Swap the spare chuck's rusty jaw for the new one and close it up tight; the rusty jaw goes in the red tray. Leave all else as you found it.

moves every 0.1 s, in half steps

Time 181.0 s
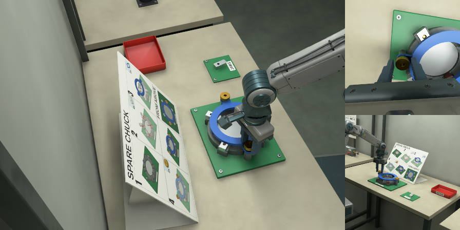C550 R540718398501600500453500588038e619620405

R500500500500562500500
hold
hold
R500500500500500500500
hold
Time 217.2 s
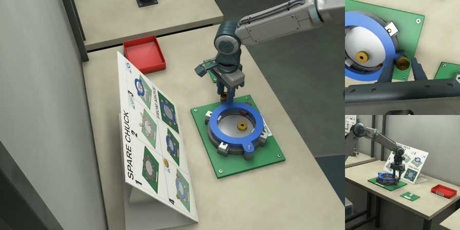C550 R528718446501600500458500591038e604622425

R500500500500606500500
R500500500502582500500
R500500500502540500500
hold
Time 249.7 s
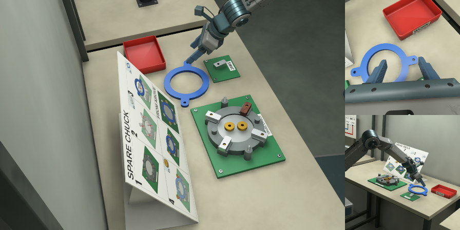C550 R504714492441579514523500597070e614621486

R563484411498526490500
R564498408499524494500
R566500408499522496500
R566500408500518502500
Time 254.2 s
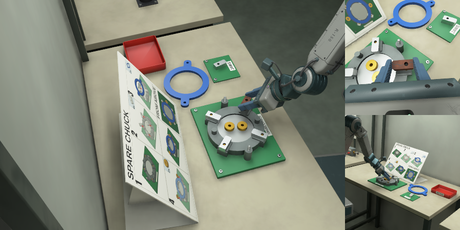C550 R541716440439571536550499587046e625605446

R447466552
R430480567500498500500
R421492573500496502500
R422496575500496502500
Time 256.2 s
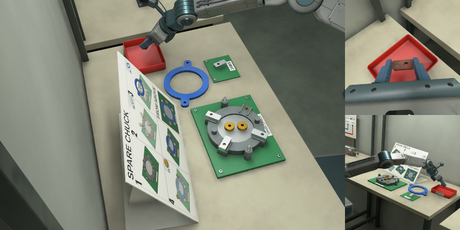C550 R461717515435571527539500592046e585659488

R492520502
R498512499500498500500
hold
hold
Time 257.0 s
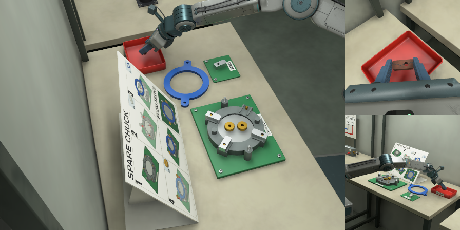C550 R460724515435571526538500593046e584664488

R500542498
R502538500
R500530500
R500518500
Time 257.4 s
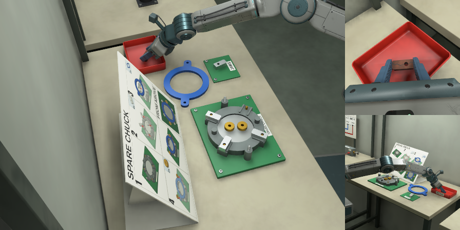C550 R460731515435571526538500593046e583667488

R500508500
hold
hold
R502502500500500498517
hold
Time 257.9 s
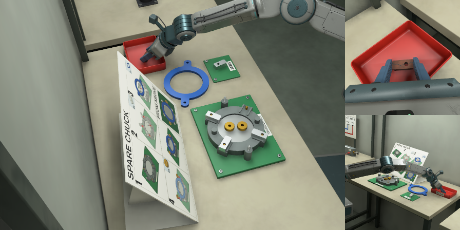C550 R460732515435571526538500593054e583667488

hold
hold
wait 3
R500486500
R500470500500500502500
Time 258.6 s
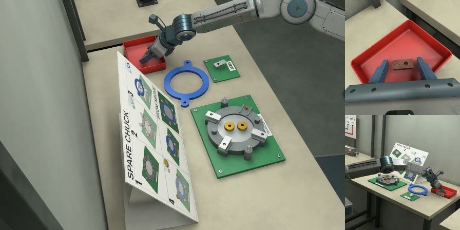C550 R460732515435571526538500593063e583667488

R504450499501494506500
R512438497505486511500
R533442492507476521500
R554460487509466527480
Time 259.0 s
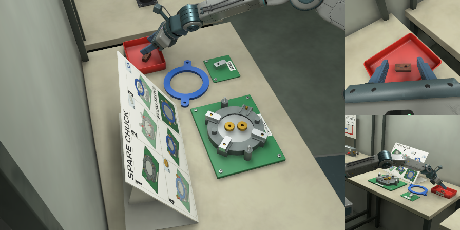C550 R461721514429566523531500595063e590654491

R569480481505460528500
R575494478502458524500
R581498478501456520500
R588500481498456517500e552470537
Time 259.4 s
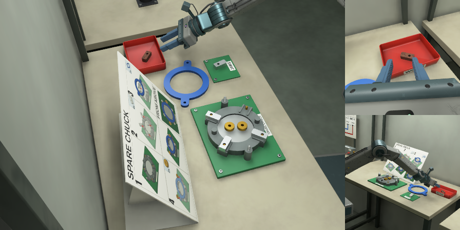C550 R479716510412548498498500600043e601638492

R594502479498454509500e552474537
R598504472500454498500
R600502469504460483500
R601502473509468471500
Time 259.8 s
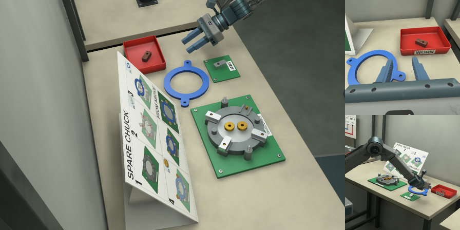C550 R500716505418549471467500594043e611630496

R592502473514476464500
R585502477515482461500
R577504479517488461500
R571506480518492465500
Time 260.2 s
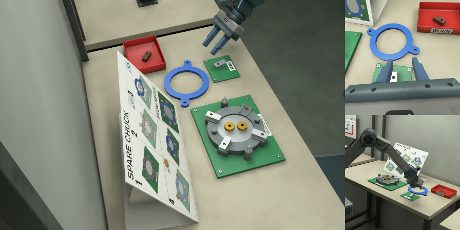C550 R520717500439572468454501589043e615619484

R554506485516496471500
R535508491512498481500
R517508496505500488500
R506506499
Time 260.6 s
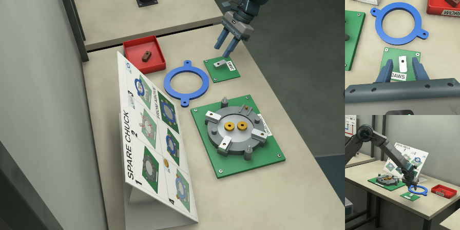C550 R528718498451583473453500588043e617615477

R500502500501500498500
hold
hold
R500500500
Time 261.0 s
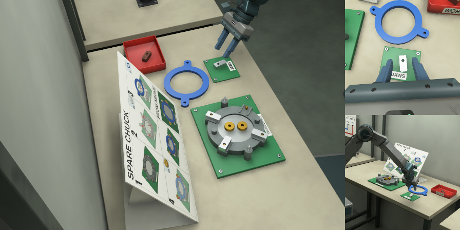C550 R529718498452584474453501588043e616615476

R500502500500498500494
R498510499
R495520497
R493534496
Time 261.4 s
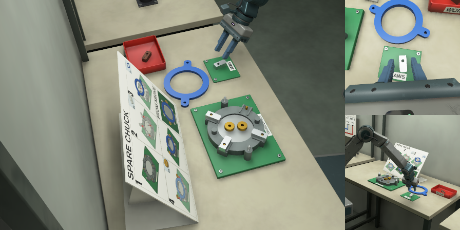C550 R528721498452584473452500588037e615616477

R492542494
R495540497
R498534499
R500522500
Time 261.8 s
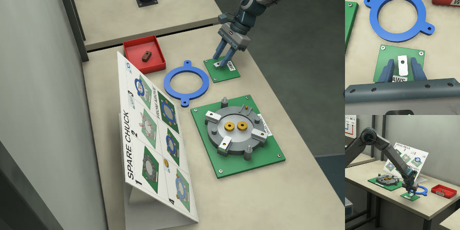C550 R527729497452584473452501588037e611620480

R500512500
hold
hold
R500500500500500500464
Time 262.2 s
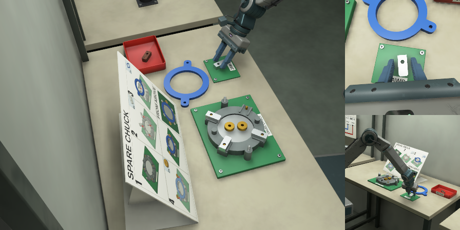C550 R527731497452584473452501588037e611621480

hold
hold
hold
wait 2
R500486500500508502500
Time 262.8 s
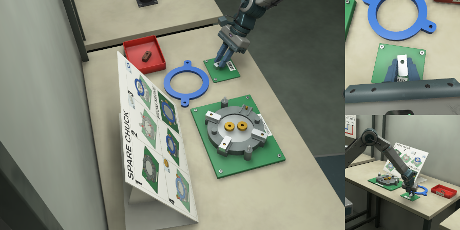C550 R527731497452584473452501588019e611621480

R500470498499518502500
R501454496498540507500
R502450491498562509500
R504450485498572509500
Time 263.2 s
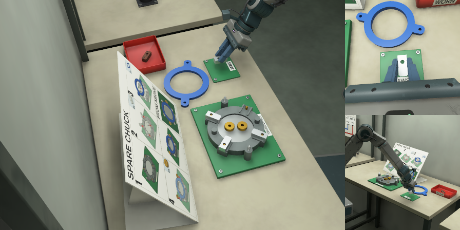C550 R527722496443581488480500598019e617613474

R505456480500572508500
R506464476502570508500
R509470471502568508500e524480455
R510476467502568508500e513488462
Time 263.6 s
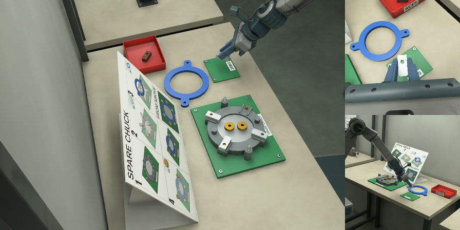C550 R529714491440577520533500595019e625607462

R512484466503568505500
R509488461503566505500
R510494458503566503500
R510496458505564503500
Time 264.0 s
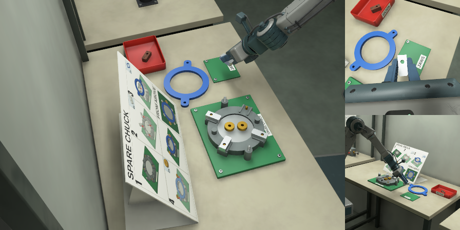C550 R532711483455574549575501567019e622607454

R510500456504564501500
R509500454502564501500
R511500454502564500500
R512500450500564500500
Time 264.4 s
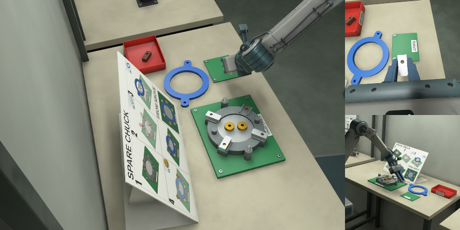C550 R535711473484573567597500524019e612612447

R513502445498564500500
R516502438496564499500
R519500427494562499500
R522500414488556503500
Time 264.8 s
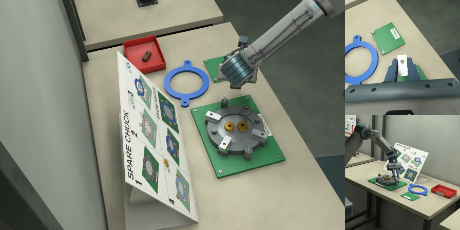C550 R539711459516575564597500476019e602620441

R525504407485548506500
R523516418485534506500
R519530434487518507500
R509534463491508506500
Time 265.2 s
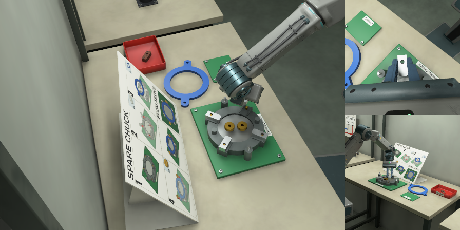C550 R544714441528582551587500452019e600622437

R503532487495504503500
R500522498
R498510500498500500500
hold
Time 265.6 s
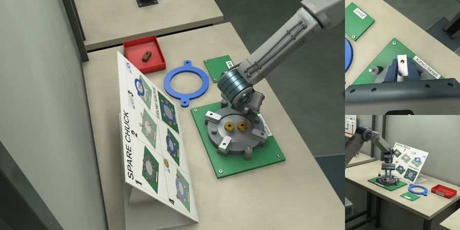C550 R545719439528583548587500450019e599624437

hold
R500500500
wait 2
R498500500
R498502500
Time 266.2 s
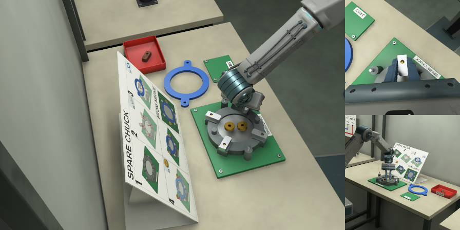C550 R545719440528583548587500450019e599624437

R498506500500498500500
R500508500
R500510500
R500510500
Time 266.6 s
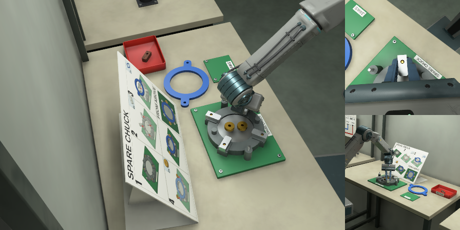C550 R544721440527583548587500451019e598624437

R500510502
R500510502
R500510500e494506508
hold
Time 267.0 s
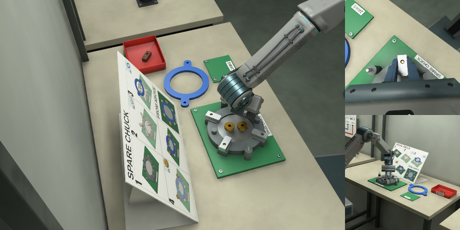C550 R544723440527583548587500451019e597625437

R500500500e503498495
hold
hold
hold
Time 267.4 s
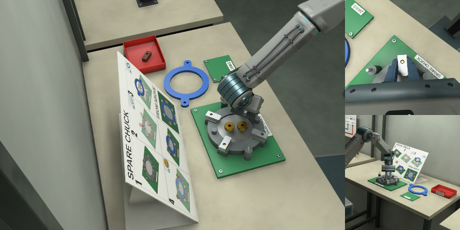C550 R544723440527583548587500451019e598625437

hold
hold
R500500500500500500515
hold
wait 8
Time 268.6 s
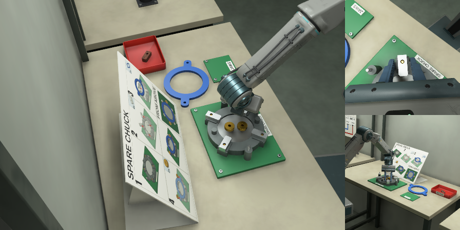C550 R544723440527583548587500451034e598625437

R500484502
R497466505498496500500
R488454519496482501500
R473450540493464504500
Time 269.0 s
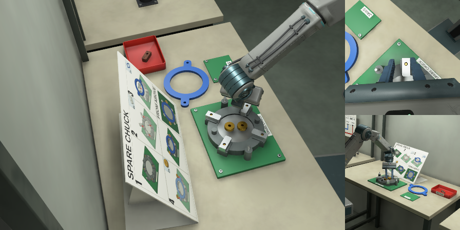C550 R543717441524584548590499456034e601622438

R456462562491446504500
R444478582490432502540
R435492590492422502500
R434498592496416501500
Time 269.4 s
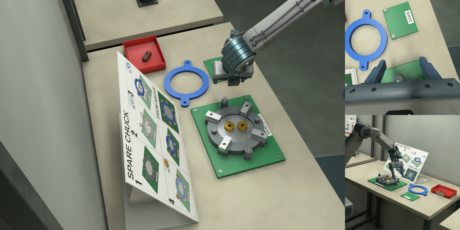C550 R531712458499588547600499503075e607616448

R436500592500410502500
R435500590505408503500
R435500590508410506500
R437500587511414512500
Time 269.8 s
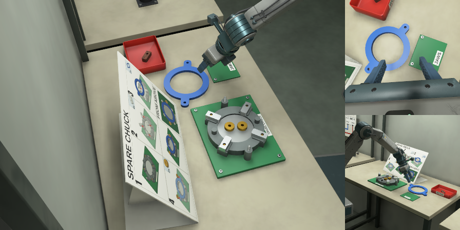C550 R515712480464586536570500571074e611614461

R439502587512420516500
R442508582511426518500
R446524575507434521500
R454538565505444519500
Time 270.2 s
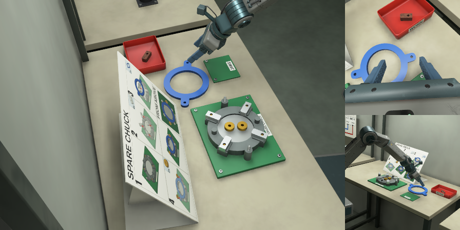C550 R503715496439578516525500597074e613619479

R469540543502460516500
R486536520501476512500
R495524503500488508500
R498512500499494502500
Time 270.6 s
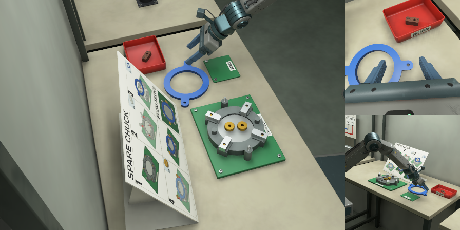C550 R500721500431573505508500600074e612627492

hold
R500502502500500500500
hold
hold
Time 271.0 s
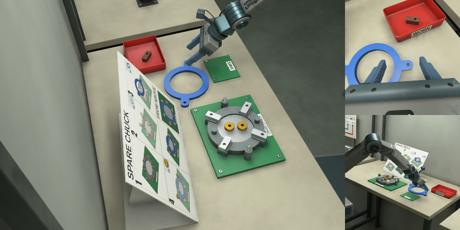C550 R500722500432573505508500600074e612628494

R499508502500500500496
R494518501
R489530498
R487538499
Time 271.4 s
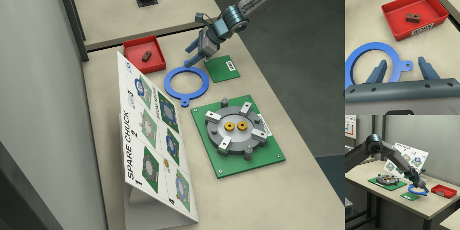C550 R498727501432573505507500600070e609629493

R492538500
R496532501
R500520500
R500510500
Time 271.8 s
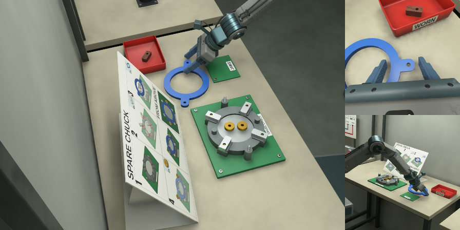C550 R498733500432573505507500600070e604632489

R500504500
hold
hold
R500500500500500500460
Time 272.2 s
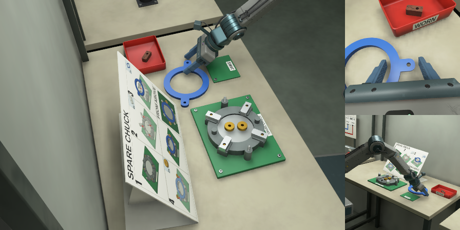C550 R498733500432573505507500600070e603632489

R500500500500500500460
R500500500500500500460
R500500500500500500490
R500500500500500500490
R500500500500500500490
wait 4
R500486500
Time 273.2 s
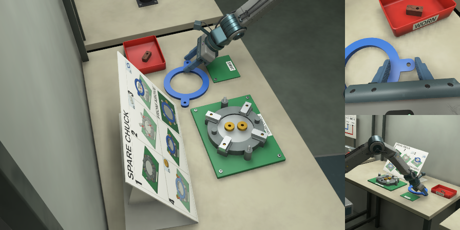C550 R498733500432573505507500600054e604632489

R500468500
R503442495500496502500
R507422488499494502500
R516414471496492501500
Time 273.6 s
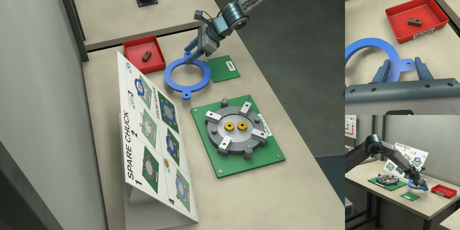C550 R499720499431573504504499600054e611629495

R524420453496488501500
R532446430498486500500
R541474414498486500500
R545492405498486500500
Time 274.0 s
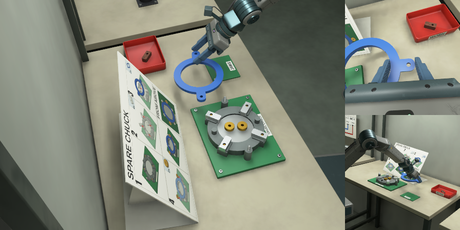C550 R506710483431572496494500600054e621622494

R546498402498486500500
R546500402498486500500
R546500402498486499500
R549500404498486499500
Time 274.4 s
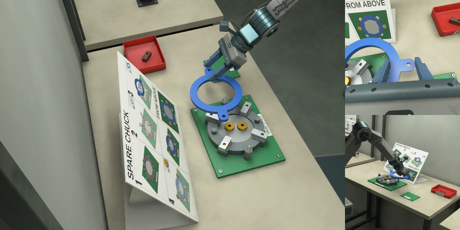C550 R517710462432572489484500599054e624612480

R547502406498486499500
R544504409498488500500
R538508421498492500500
R526514444500494500500
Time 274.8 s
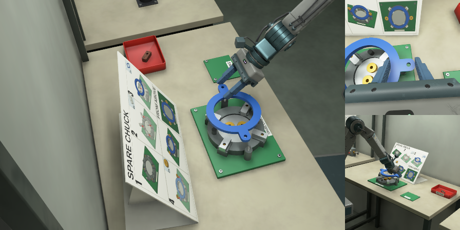C550 R525711446433572483476500597054e627606461

R514518472
R506516490498498499500
R503508497
hold
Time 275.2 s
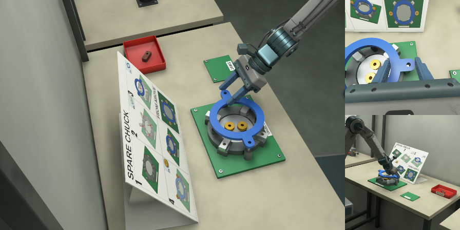C550 R527714442434573482475500597054e625606457

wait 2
R502500500
hold
R501502498
R501502498
R501506498
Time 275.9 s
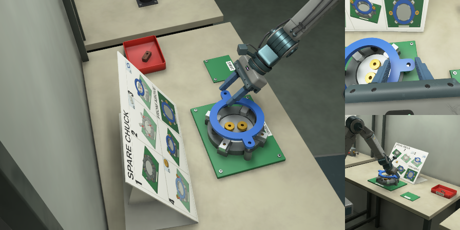C550 R527714442434573482475500597054e625606457

R501508498
R502510500
R500512498
R500512500
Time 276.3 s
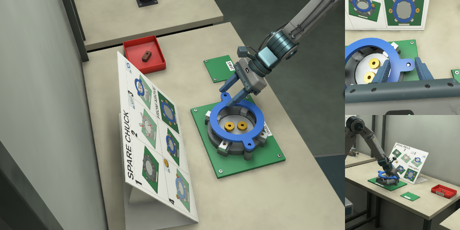C550 R527716442434573482475500597054e623606456

R500510500
R502510500
R502510500
R501510498
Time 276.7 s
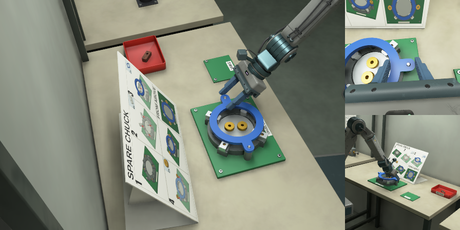C550 R527719442434573482475500597054e621607454

R502510500
hold
R500498500
hold
